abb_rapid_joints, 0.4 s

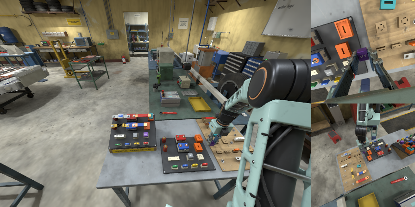R joints -5 31 -10 107 7 42 -34, 504 -23 91, 1 0 -100, 43 -90 1, 27. Torso joints 399. Base. Camera 1 168 691, 75 30 -59, 37 -93 0
MoveAbsJ [-4.8,30.7,-9.5,107.3,7.1,42.0,-34.2], vmax, fine, tool0;
g_MoveTo 26.6;
Set_torso [398.8];
Set_base [0.0,0.0,0.0];

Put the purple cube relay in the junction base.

MoveAbsJ [-10.1,24.6,-8.9,121.2,6.5,34.6,-28.9], vmax, fine, tool0;
g_MoveTo 0.8;
